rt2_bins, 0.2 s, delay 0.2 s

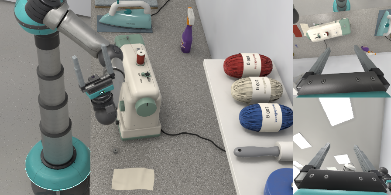R 183 -515 634, -22 15 96, 89 44 13, 80. L 400 -26 571, 0 0 -100, 0 100 0, 80. Camera 197 -1517 1472, 11 70 -71, 99 -8 8

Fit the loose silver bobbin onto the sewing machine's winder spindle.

0 154 129 110 105 179 89 0 128 128 128 128 128 128 0
